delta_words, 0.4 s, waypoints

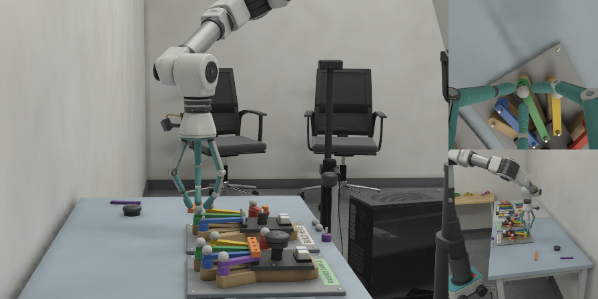R -57 374 1565, 0 100 0, 85 0 53, 26, tips 0 -20 199, 17 10 199, -17 10 200. Base. Camera 458, 0 16 99, 100 0 0

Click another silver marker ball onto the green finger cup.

R up 8 close 1t500501500i499500500m502499500 B500500500
